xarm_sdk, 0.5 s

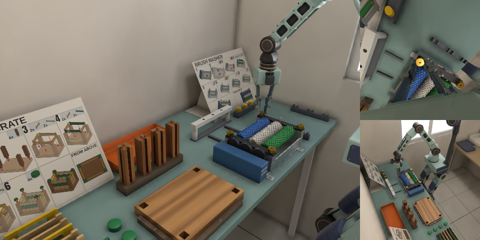R 487 -64 114, 0 -1 -100, -69 -73 1, 24. Base. Camera -48 1045 654, 60 -66 -45, -74 -68 0
arm.set_servo_cartesian([486.5, -63.8, 113.5, 179.6, -0.3, -43.4])
arm.set_gripper_position(149)
base.move(0.0, 0.0, 0.0)

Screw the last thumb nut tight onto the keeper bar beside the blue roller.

arm.set_servo_cartesian([486.5, -63.8, 113.5, 179.6, -0.3, -70.0])
arm.set_gripper_position(87)
